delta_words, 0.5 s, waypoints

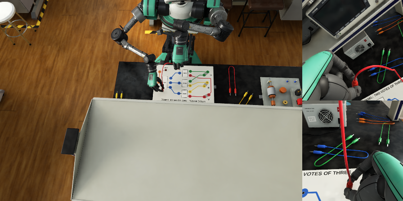R -36 1312 638, 53 81 -25, -42 0 -91, 1, tips 15 33 124, 16 55 125, 7 44 69, -10 40 60, -21 39 55. L 52 1009 625, 0 100 -1, 8 1 100, 1, tips 16 -35 124, 16 -57 125, 6 -45 63, -10 -43 56, -22 -42 51. Base. Camera 1396, -8 92 39, 100 8 0

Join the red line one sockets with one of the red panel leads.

R right 3 up 21 close 1t502518494i503485493m500500495r499502496l500501497 L right 36 down 45 near 7 tipaway 2 cw 4 tipleft 6 close 1t502484494i503516494m500500500r500500500l501501501
